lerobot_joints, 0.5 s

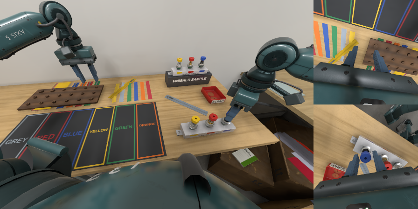R joints 98 46 -87 111 98 -97 1, 417 -179 86, -1 -1 -100, -90 43 0, 37. L joints 116 73 -99 99 -80 104 -128, 417 404 142, 0 -1 -100, -42 91 -1, 43. Torso joints 252. Base. Head 15 45. Camera 108 21 383, 68 18 -71, 26 -97 0
{"right_j1.pos": 98.1, "right_j2.pos": 46.2, "right_j3.pos": -87.3, "right_j4.pos": 111.2, "right_j5.pos": 98.3, "right_j6.pos": -96.8, "right_j7.pos": 1.1, "right_grip.pos": 34, "left_j1.pos": 115.6, "left_j2.pos": 73.1, "left_j3.pos": -98.6, "left_j4.pos": 99.5, "left_j5.pos": -79.6, "left_j6.pos": 104.1, "left_j7.pos": -127.9, "left_grip.pos": 39, "t1.pos": 252.2, "forward.pos": 0.0, "left.pos": 0.0, "turn_left.pos": 0.0, "pan.pos": 14.9, "tilt.pos": 45.0}

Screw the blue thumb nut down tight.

{"right_j1.pos": 97.5, "right_j2.pos": 46.1, "right_j3.pos": -86.2, "right_j4.pos": 111.2, "right_j5.pos": 98.0, "right_j6.pos": -97.5, "right_j7.pos": -58.4, "right_grip.pos": 34, "left_j1.pos": 115.8, "left_j2.pos": 73.0, "left_j3.pos": -98.5, "left_j4.pos": 99.3, "left_j5.pos": -79.5, "left_j6.pos": 104.3, "left_j7.pos": -127.9, "left_grip.pos": 39, "t1.pos": 250.2, "forward.pos": -0.1, "left.pos": 0.0, "turn_left.pos": 0.0, "pan.pos": 14.9, "tilt.pos": 45.0}
